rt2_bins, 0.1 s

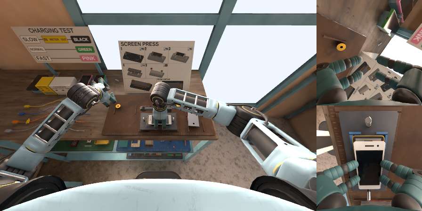R 407 -8 32, 0 0 -100, 100 1 0, 41, tips 19 -28 112, 19 29 113, -19 29 113, -19 -28 113. L 521 264 129, 69 5 -72, 61 48 62, 26, tips 19 21 109, 19 -21 109, -19 -21 109, -19 21 109. Base. Head 0 56. Camera 125 1 594, 56 0 -83, 0 -100 0

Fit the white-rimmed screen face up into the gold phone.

0 128 129 127 128 128 128 197 128 128 128 128 128 128 128 128 128 128 128 128 128 128 128 128 128 128 196 128 128 128 128 128 128 128 128 128 128 128 128 128 128 128 128 128
